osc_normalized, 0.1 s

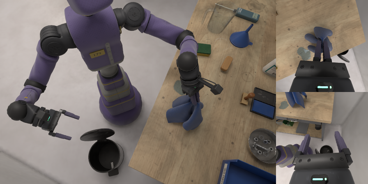R 364 -201 1110, 54 72 -45, 83 -54 13, 68. L 437 269 1114, 56 15 -81, 27 -96 0, 6. Camera 548 -5 1723, -34 12 -93, 36 93 -1

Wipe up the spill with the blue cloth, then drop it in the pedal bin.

[0.000, 0.000, 0.000, 0.000, 0.000, 0.000, -1.00, -0.121, 0.070, 0.006, -0.005, -0.004, 0.072, 0.88]
